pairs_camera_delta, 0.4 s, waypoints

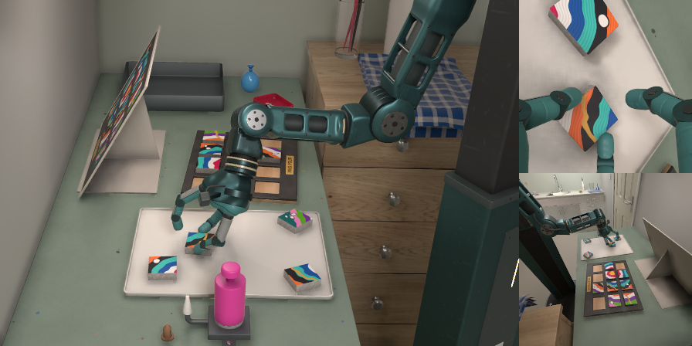R -124 114 1431, -58 69 43, -36 -69 63, 52, tips 0 -35 152, 27 16 152, -32 18 153. Base. Camera 850, 5 -87 -50

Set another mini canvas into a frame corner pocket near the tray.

position x=+0 y=-2 z=-1 grip=-22 thumb thumb_x=+0 thumb_y=+7 thumb_z=-2 index index_x=-6 index_y=-4 index_z=-3 middle middle_x=+11 middle_y=-6 middle_z=-4 | base forward=+0 left=+0 turn_left=+0.0
